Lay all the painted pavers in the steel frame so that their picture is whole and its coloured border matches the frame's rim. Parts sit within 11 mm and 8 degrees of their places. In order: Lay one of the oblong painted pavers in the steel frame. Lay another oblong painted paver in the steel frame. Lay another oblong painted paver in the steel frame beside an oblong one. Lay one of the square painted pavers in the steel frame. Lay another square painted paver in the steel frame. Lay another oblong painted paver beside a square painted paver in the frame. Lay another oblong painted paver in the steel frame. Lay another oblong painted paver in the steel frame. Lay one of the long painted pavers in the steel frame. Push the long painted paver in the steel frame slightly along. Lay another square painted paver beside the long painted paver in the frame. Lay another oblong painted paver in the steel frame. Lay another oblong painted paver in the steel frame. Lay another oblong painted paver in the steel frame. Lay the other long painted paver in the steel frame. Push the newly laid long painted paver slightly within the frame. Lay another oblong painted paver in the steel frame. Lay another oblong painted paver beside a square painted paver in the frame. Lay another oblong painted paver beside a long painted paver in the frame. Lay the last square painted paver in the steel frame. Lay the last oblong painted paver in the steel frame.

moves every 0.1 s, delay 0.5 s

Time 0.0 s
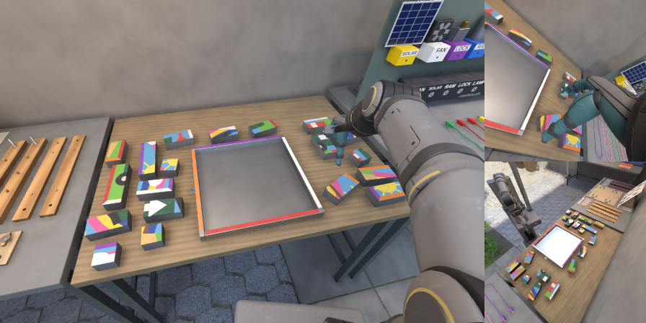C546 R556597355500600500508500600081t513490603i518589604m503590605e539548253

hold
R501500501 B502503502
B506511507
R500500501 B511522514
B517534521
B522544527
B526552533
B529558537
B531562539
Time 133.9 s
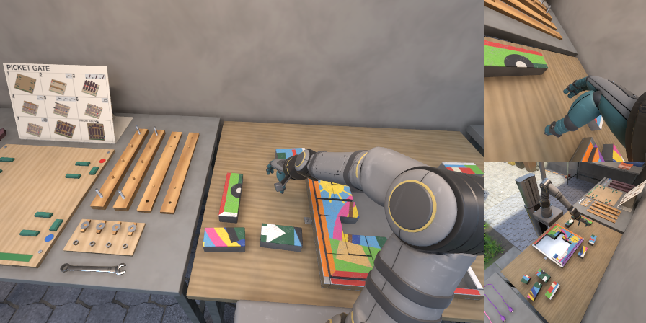C546 R525648370498600505464494593069t513498604i518580605m503580605e551555283

R484500483499505500500
R484500483499505499500
R483500482499505500500
R483499481499504499500
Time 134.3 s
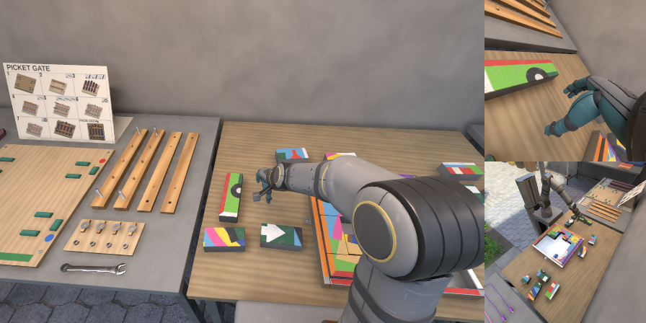C546 R516647362499600504474496597069t513498604i518580605m503580605e538551276

R483499481499505500500
R482499480499505500500
R481500479499505500500
R479500475500505500500
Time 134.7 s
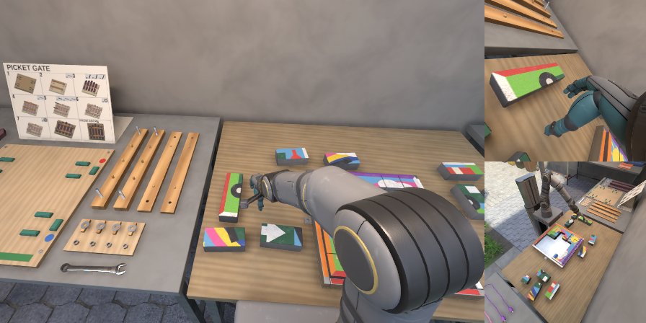C546 R511647356499600503480497598069t513498604i518580605m503580605e532550271

R475499471500506500500
R471499465499507500500
R467499461499507500500
R470502463499506500500e485508466
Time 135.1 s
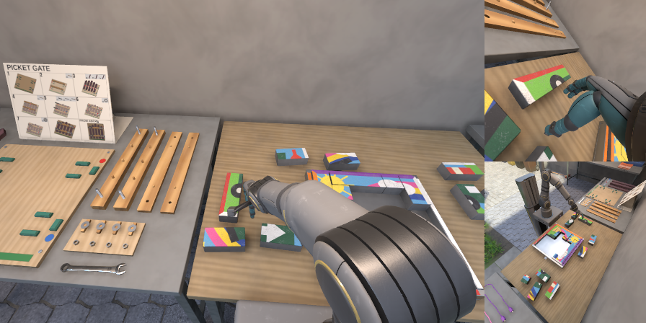C546 R504647349499600502486498599069t513498604i518580605m503580605e526550265

R474505470499505500500e487509474
R484509481e489507486
R492512490499502500500e489506495
R497510496
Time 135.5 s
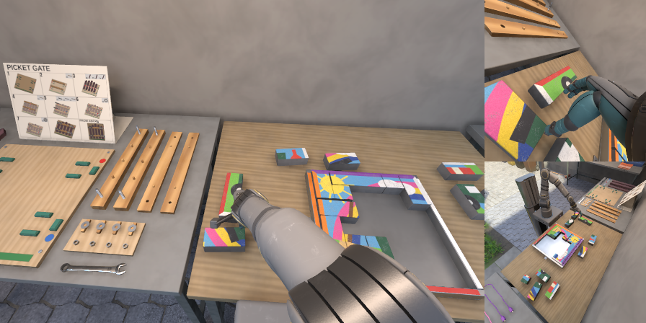C546 R497647341500600502492498600069t513498604i518580605m503580605e519551256

hold
hold
hold
hold
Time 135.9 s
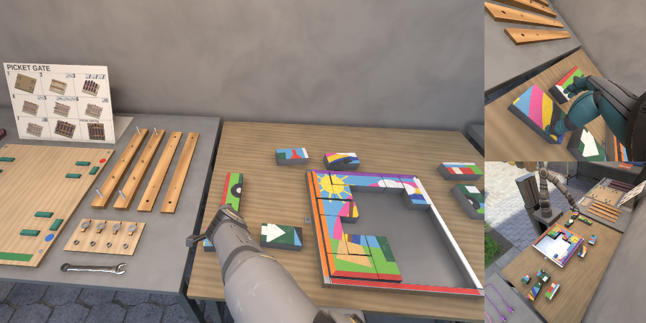C546 R487648329500600501500499600069t513498604i518580605m503580605e514554246

hold
hold
hold
hold
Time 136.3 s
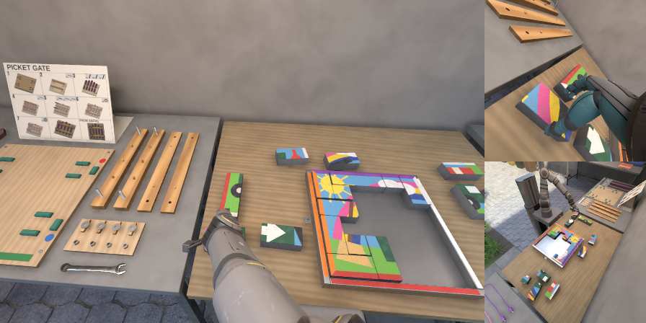C546 R486651328500600500500500600069t513498604i518580605m503580605e512555246

R501500501
R502500502
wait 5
Re503498503
hold
R501504501
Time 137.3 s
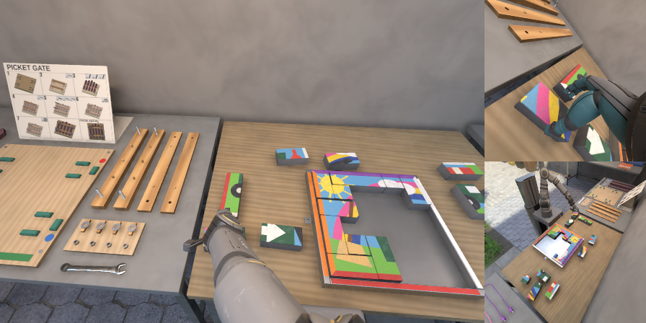C546 R486651329500600500500500600069t513498604i518580605m503580605e512555246

R501509501
R501515501
R501520501e485507507
R501516501e489505508
R501510501e496502507
R501504501t500503500i500497500m500497500e500499505
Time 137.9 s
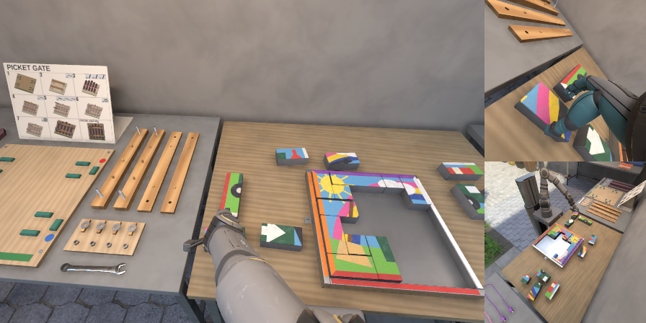C546 R486651329500600500500500600069t513498604i518580605m503580605e512554247

R501505500i500498500m500499500e498501504
R501508501t500512501i500492501m500496500
Rt500503500i500496500m500496500
R501504501t500503500i500496500m500495500
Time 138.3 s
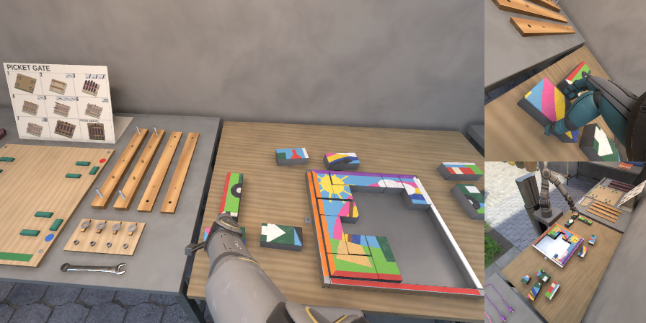C546 R486657329500600500500500600069t513498604i518580605m503580605e508556249

Rt500497500i500497500m500495500
Rt500498500i500496500m500495500
Ri500501500m500495500
Rt500507500i500497500m500498500
